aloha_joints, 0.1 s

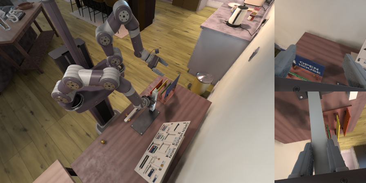R joints -40 44 39 74 -72 -32 31, 381 230 230, 4 69 -72, -100 4 -1, 30. L joints 54 -12 47 133 142 51 1, 346 399 423, 81 30 -50, 29 -95 -10, 94. Torso joints 846. Base. Camera 630 -224 1071, -39 43 -81, 76 64 -2
[0.940, -0.208, 0.827, 2.322, 2.478, 0.889, 0.025, 1.00, -0.703, 0.767, 0.684, 1.296, -1.256, -0.560, 0.539, 0.32, 0.846, 0.000, 0.000, 0.000]

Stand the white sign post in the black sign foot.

[0.943, -0.206, 0.830, 2.320, 2.476, 0.892, 0.024, 1.00, -0.712, 0.752, 0.701, 1.297, -1.209, -0.545, 0.525, 0.00, 0.846, 0.000, 0.000, 0.000]
